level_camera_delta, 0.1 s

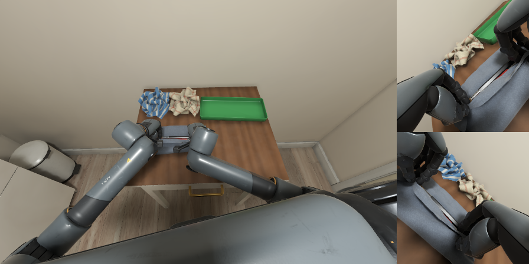R -18 603 352, 0 100 3, -19 -3 98, 5, tips 17 38 123, 25 59 124, 6 59 124, -13 56 121. L -177 592 363, 0 100 3, -14 3 -99, 0, tips 17 -41 122, 24 -56 125, 6 -54 123, -13 -50 121. Base. Head -13 56. Camera 1438, 0 83 55, 100 0 0

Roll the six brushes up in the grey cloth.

R500494499500499501496t500502500i500498499m500499500r500498500 L500500500500500500501t502491497i499508497m500500499r500500500 B500500500
